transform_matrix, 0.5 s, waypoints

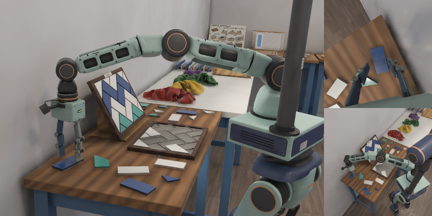R 463 540 45, -1 0 -100, 97 24 -1, 63. Base. Camera -536 1175 554, 65 -70 -29, -72 -69 4
matrix: -0.241 0.970 -0.011 0.463 0.971 0.241 0.001 0.540 0.003 -0.010 -1.000 0.045; gripper: 0.063
base: 0.000 0.000 0.000

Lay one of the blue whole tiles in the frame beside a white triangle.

matrix: -0.242 0.970 -0.008 0.470 0.970 0.242 0.004 0.543 0.005 -0.007 -1.000 0.030
